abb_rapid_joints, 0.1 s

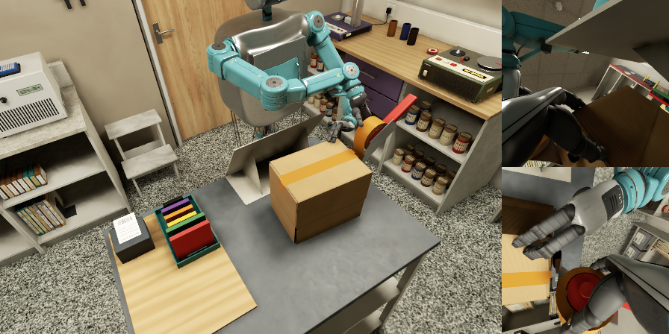R joints 87 0 -88 80 34 -89 -47, 586 -3 286, 81 -55 -20, 17 55 -82, 96, tips 15 -10 123, 20 108 121, 4 109 126. L joints 31 21 -49 86 -32 24 64, 491 -55 193, 42 -79 -44, -13 43 -89, 83, tips 15 -3 125, 21 -101 125, 4 -100 125. Torso joints 412. Base. Camera 1078 -793 972, -62 38 -69, 58 81 -7
T_ROB_R: MoveAbsJ [86.5,0.3,-87.7,80.1,33.7,-88.9,-47.1], vmax, fine, tool0;
T_ROB_R: g_MoveTo 96.0;
T_ROB_R: Set_thumb [15.3,-9.9,123.2];
T_ROB_R: Set_index [20.1,107.8,121.3];
T_ROB_R: Set_middle [4.3,108.6,126.4];
T_ROB_L: MoveAbsJ [31.4,20.9,-48.8,86.4,-32.3,24.1,63.8], vmax, fine, tool0;
T_ROB_L: g_MoveTo 83.0;
T_ROB_L: Set_thumb [15.3,-2.9,125.5];
T_ROB_L: Set_index [21.2,-101.5,124.8];
T_ROB_L: Set_middle [4.2,-100.4,124.9];
Set_torso [412.1];
Set_base [0.0,0.0,0.0];

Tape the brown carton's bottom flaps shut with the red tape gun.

T_ROB_R: MoveAbsJ [86.6,-1.1,-87.5,77.8,33.7,-89.1,-47.1], vmax, fine, tool0;
T_ROB_R: g_MoveTo 88.1;
T_ROB_R: Set_thumb [10.3,19.0,125.3];
T_ROB_R: Set_index [20.8,90.8,125.2];
T_ROB_R: Set_middle [5.4,81.6,127.4];
T_ROB_L: MoveAbsJ [31.4,21.1,-49.1,86.2,-32.4,23.7,64.1], vmax, fine, tool0;
T_ROB_L: g_MoveTo 68.2;
T_ROB_L: Set_thumb [15.0,-4.4,125.6];
T_ROB_L: Set_index [20.8,-92.1,126.0];
T_ROB_L: Set_middle [4.1,-95.4,125.2];
Set_base [0.0,-0.1,0.0];
